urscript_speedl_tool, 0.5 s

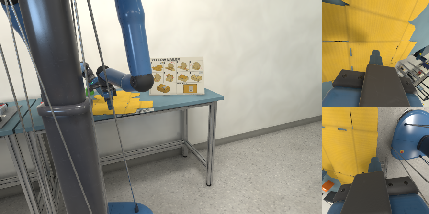R -312 401 1117, -2 97 25, 28 24 -93, 0. L -417 388 1343, 48 88 0, 88 -48 1, 0. Base. Camera 1302, -1 34 94, 100 4 0

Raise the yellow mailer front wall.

speedl(in_tool([-0.041, 0.066, 0.019, -0.11, 0.03, 0.45]), a=5) # right
rq_move(255) # right
speedl(in_tool([0.003, 0.067, 0.070, -0.19, 0.00, -0.01]), a=5) # left
rq_move(255) # left
set_base([0.000, 0.000, 0.000])
